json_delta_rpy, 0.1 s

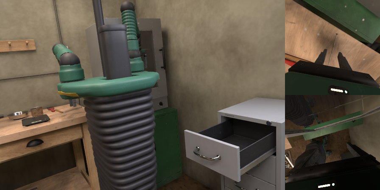R 339 -394 414, 0 0 -100, 0 -100 0, 110. L 610 132 173, 0 0 -100, -95 -32 0, 44. Base. Camera -1116 408 480, 86 -47 -17, -50 -86 -11

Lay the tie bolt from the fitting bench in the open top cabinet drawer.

{"left": {"position": {"x": -0.2, "y": -0.2, "z": -5.2}, "rotation": {"roll": -0.3, "pitch": 0.0, "yaw": -0.3}}}
